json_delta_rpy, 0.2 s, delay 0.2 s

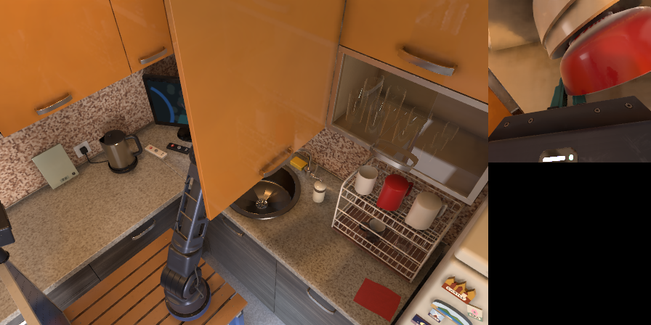R 917 -105 956, 80 -54 -26, 60 74 30, 10. Camera -116 -770 1555, 46 50 -73, 71 -71 -4

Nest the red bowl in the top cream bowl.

{"arm": {"position": {"x": 0.5, "y": 0.2, "z": -11.1}, "rotation": {"roll": 0.8, "pitch": 1.1, "yaw": 0.0}, "grip": 0.00}}
